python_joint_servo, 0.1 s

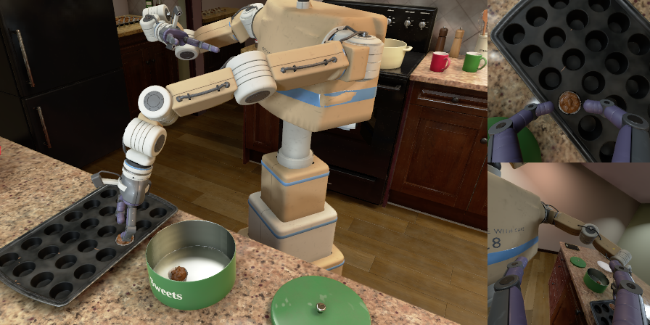R joints 58 41 -30 108 -61 46 140, 320 -81 361, -30 95 -7, 91 30 30, 126, tips 0 -74 146, 0 74 147. L joints 92 5 -133 30 -47 26 -139, 632 265 47, 34 -1 -94, -3 -100 0, 41, tips 0 29 130, 0 -28 131. Torso joints 581. Camera 670 1000 616, -37 -79 -49, -91 42 0
right.servo_j([1.016, 0.712, -0.522, 1.879, -1.072, 0.797, 2.446])
right.gripper.move(0.126)
right.move_thumb(0.000, -0.074, 0.146)
right.move_index(0.000, 0.074, 0.147)
left.servo_j([1.606, 0.082, -2.327, 0.517, -0.828, 0.445, -2.427])
left.gripper.move(0.041)
left.move_thumb(0.000, 0.029, 0.130)
left.move_index(0.000, -0.028, 0.131)
torso.move(0.581)

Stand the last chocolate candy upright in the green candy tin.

left.servo_j([1.553, 0.056, -2.365, 0.455, -0.786, 0.470, -2.411])
left.gripper.move(0.040)
left.move_thumb(0.000, 0.028, 0.130)
